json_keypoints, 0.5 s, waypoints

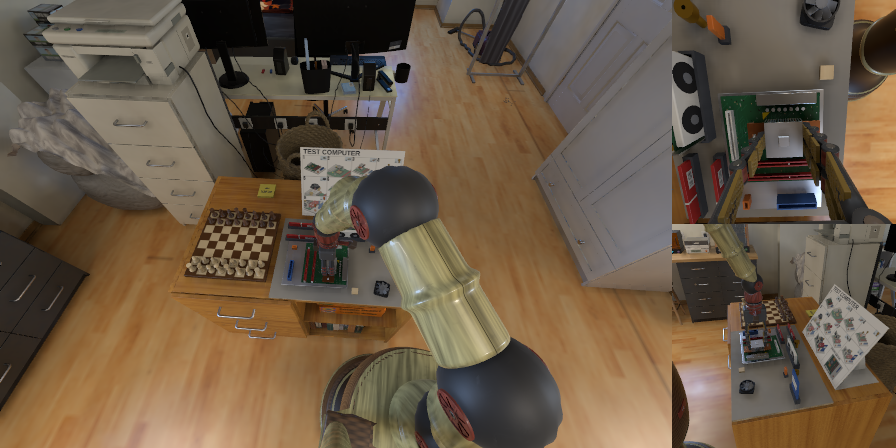R 444 307 71, 0 0 -100, -99 -13 0, 55. Camera 45 208 965, 54 10 -83, 18 -98 0
{"arm": {"points": [443.9, 307.6, 190.5, 481.5, 312.1, 70.6, 406.8, 302.4, 70.5]}}

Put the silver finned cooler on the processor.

{"arm": {"points": [443.5, 307.8, 185.3, 488.4, 312.9, 65.4, 398.9, 301.3, 65.3]}}
